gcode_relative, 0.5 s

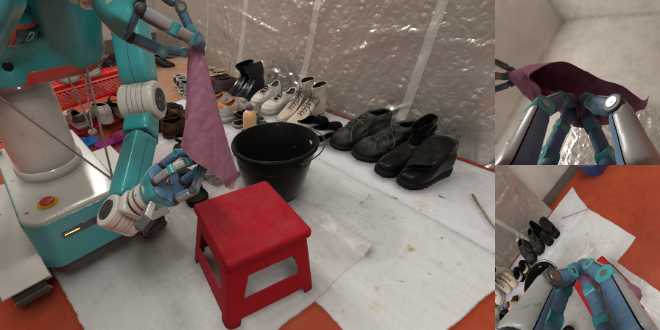R 555 186 642, 42 73 -54, -8 -56 -82, 0, tips 0 -3 124, 8 0 125, 0 9 126, -9 0 127. L 554 170 449, 54 57 61, 81 -15 -57, 8, tips 0 12 124, 10 0 124, 0 -10 124, -10 0 124. Camera 942 -55 740, -63 54 -56, 66 75 -2

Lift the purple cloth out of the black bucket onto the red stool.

T2 G91 G1 X0.1 Y-0.4 Z-2.1 A0.0 B0.0 C0.0 S0.0
T2 M100 (thumb) 0.0 -7.9 -0.2
T2 M100 (index) -8.2 0.0 1.5
T2 M100 (middle) 0.0 7.3 1.5
T2 M100 (ring) 7.3 0.0 1.1
